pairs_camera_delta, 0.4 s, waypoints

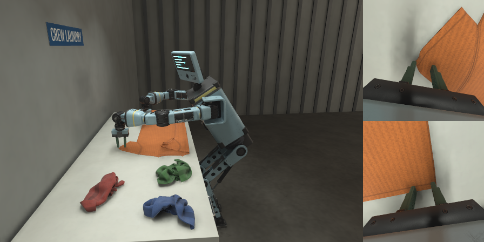R -322 15 2220, 2 96 29, -100 3 -6, 38. L -420 172 1723, 2 96 29, 100 -3 4, 37. Base. Camera 1489, -2 -96 -29

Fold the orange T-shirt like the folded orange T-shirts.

R: position x=-3 y=+0 z=+0 rotation rx=+0.1 ry=+0.0 rz=-0.2 grip=+2 | L: position x=-5 y=-1 z=-1 rotation rx=+0.0 ry=+0.0 rz=-0.1 grip=+3
